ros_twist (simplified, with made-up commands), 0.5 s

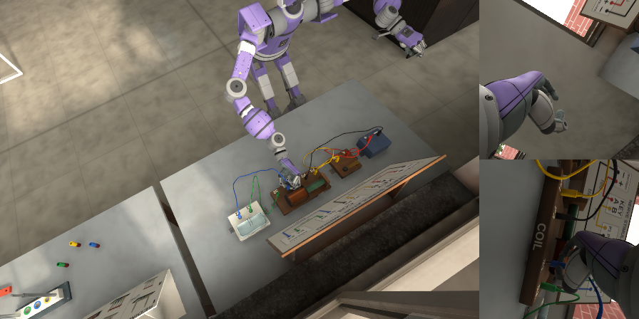R 740 -417 56, 60 -66 -46, 76 65 5, 1, tips 18 34 106, 20 56 108, 6 45 63, -10 43 56. L 547 371 243, 49 40 -77, -87 16 -47, 13, tips 17 -27 106, 17 -68 108, 6 -43 74, -10 -40 66. Base. Camera 1057 -681 1158, -45 12 -88, 46 88 -12

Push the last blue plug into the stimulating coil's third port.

right_twist: {linear: {x: -0.002, y: -0.003, z: -0.028}, angular: {x: 0.02, y: 0.00, z: 0.00}}
right_gripper: {position: 0.000}
right_thumb: {thumb_x: 0.002, thumb_y: 0.024, thumb_z: -0.022}
right_index: {index_x: 0.007, index_y: -0.021, index_z: -0.023}
right_middle: {middle_x: 0.000, middle_y: 0.000, middle_z: -0.003}
right_ring: {ring_x: 0.000, ring_y: 0.002, ring_z: -0.002}
left_twist: {linear: {x: 0.000, y: 0.000, z: 0.000}, angular: {x: 0.00, y: 0.00, z: 0.00}}
left_gripper: {position: 0.014}
left_thumb: {thumb_x: 0.000, thumb_y: 0.000, thumb_z: 0.000}
left_index: {index_x: 0.000, index_y: 0.000, index_z: 0.000}
left_middle: {middle_x: 0.000, middle_y: 0.000, middle_z: 0.000}
left_ring: {ring_x: 0.000, ring_y: 0.000, ring_z: 0.000}
cmd_vel: {linear: {x: 0.000, y: 0.000}, angular: {z: 0.000}}
